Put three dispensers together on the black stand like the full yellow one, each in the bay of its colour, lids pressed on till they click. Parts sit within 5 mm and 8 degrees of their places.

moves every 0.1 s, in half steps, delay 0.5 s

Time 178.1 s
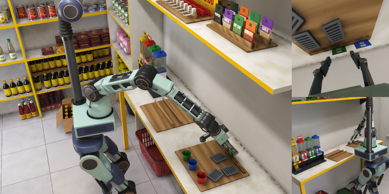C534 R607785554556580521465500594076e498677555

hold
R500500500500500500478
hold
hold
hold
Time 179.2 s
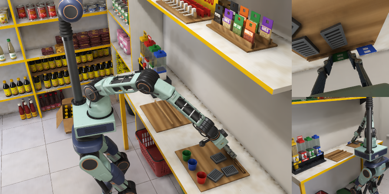C534 R606792553556580521465500594057e500682554

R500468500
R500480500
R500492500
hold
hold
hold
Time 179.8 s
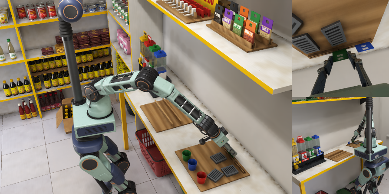C534 R607787553556580521465500594057e499679555

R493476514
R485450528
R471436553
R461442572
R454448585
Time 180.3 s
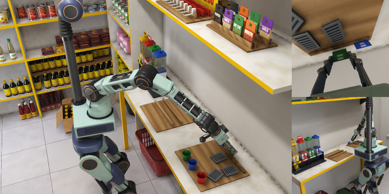C534 R606785553556580521465500594057e498677556

R452450590
R454454591
R454456591
R452458592
R451458594
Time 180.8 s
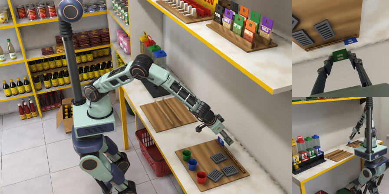C534 R602775562556580520465501594057e492665562

R451458591
R452458590
R452458590
R452458592
R452458592
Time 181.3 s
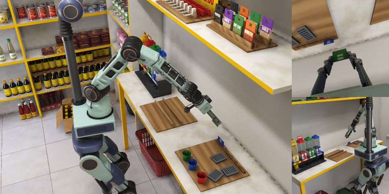C534 R590762586556580520465501594057e481648575

R452458592
R452458592500500503500
R452458592
R452460592
R452460592
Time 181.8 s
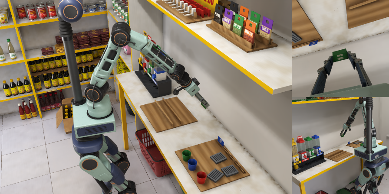C534 R575749614556580521465500594057e468637592

R452458592
R452456595
R452458595
R452460592
R452458592
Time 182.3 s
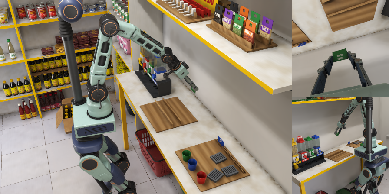C534 R562738639556581521465500594057e453632606

R452458595
R452458595
R452460595
R451462594
R451462594
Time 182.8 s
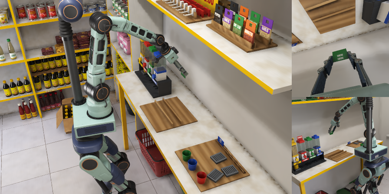C534 R549726664555581521465500594057e444631609

R449466595
R448470596
R449476598
R449480598e501514557
R449486598
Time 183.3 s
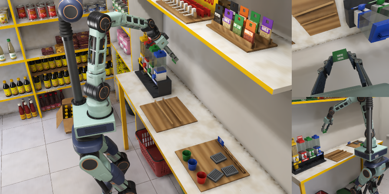C534 R536715690555581521465500594057e442631613

R446492600
R447500599
R449508595
R461516575
R473522552
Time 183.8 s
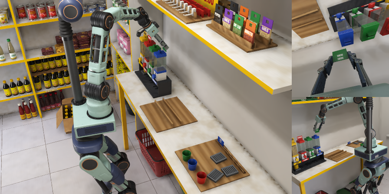C534 R523707716555581521465499594057e444634625

R488514526
hold
hold
hold
R501504502
